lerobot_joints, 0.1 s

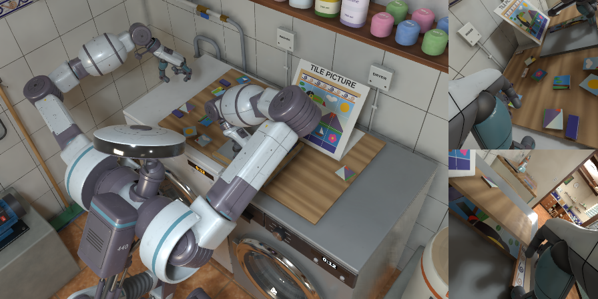R joints 157 9 -122 112 120 -106 172, 548 -41 45, -21 -19 -96, 0 -98 20, 38, tips 23 18 142, 23 97 143, 9 54 92. L joints 149 83 -100 103 114 -70 -31, 664 464 145, 1 1 -100, -65 76 0, 37, tips 23 -18 142, 23 -98 144, 8 -54 93. Torso joints 283. Base. Camera -248 -791 1314, 46 51 -73, 68 -73 -8
{"right_j1.pos": 156.9, "right_j2.pos": 9.4, "right_j3.pos": -122.1, "right_j4.pos": 111.6, "right_j5.pos": 120.3, "right_j6.pos": -106.2, "right_j7.pos": 172.3, "right_grip.pos": 32, "right_thumb_x.pos": 22.7, "right_thumb_y.pos": 17.7, "right_thumb_z.pos": 142.5, "right_index_x.pos": 22.8, "right_index_y.pos": 97.3, "right_index_z.pos": 143.4, "right_middle_x.pos": 8.7, "right_middle_y.pos": 54.1, "right_middle_z.pos": 92.0, "left_j1.pos": 149.2, "left_j2.pos": 82.8, "left_j3.pos": -99.9, "left_j4.pos": 103.0, "left_j5.pos": 113.6, "left_j6.pos": -69.7, "left_j7.pos": -30.7, "left_grip.pos": 31, "left_thumb_x.pos": 22.6, "left_thumb_y.pos": -18.1, "left_thumb_z.pos": 142.4, "left_index_x.pos": 22.7, "left_index_y.pos": -97.6, "left_index_z.pos": 143.8, "left_middle_x.pos": 8.4, "left_middle_y.pos": -54.1, "left_middle_z.pos": 93.3, "t1.pos": 283.0, "forward.pos": 0.0, "left.pos": 0.0, "turn_left.pos": 0.0}

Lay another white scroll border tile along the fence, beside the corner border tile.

{"right_j1.pos": 156.8, "right_j2.pos": 9.4, "right_j3.pos": -122.2, "right_j4.pos": 111.7, "right_j5.pos": 120.3, "right_j6.pos": -106.2, "right_j7.pos": 172.3, "right_grip.pos": 31, "right_thumb_x.pos": 21.9, "right_thumb_y.pos": 18.7, "right_thumb_z.pos": 142.3, "right_index_x.pos": 22.8, "right_index_y.pos": 97.2, "right_index_z.pos": 143.5, "right_middle_x.pos": 8.7, "right_middle_y.pos": 54.2, "right_middle_z.pos": 92.1, "left_j1.pos": 149.2, "left_j2.pos": 82.8, "left_j3.pos": -99.9, "left_j4.pos": 103.1, "left_j5.pos": 113.5, "left_j6.pos": -69.7, "left_j7.pos": -30.6, "left_grip.pos": 31, "left_thumb_x.pos": 22.6, "left_thumb_y.pos": -18.9, "left_thumb_z.pos": 142.2, "left_index_x.pos": 22.7, "left_index_y.pos": -97.7, "left_index_z.pos": 143.8, "left_middle_x.pos": 8.4, "left_middle_y.pos": -54.0, "left_middle_z.pos": 92.6, "t1.pos": 282.9, "forward.pos": 0.0, "left.pos": -0.2, "turn_left.pos": 0.0}
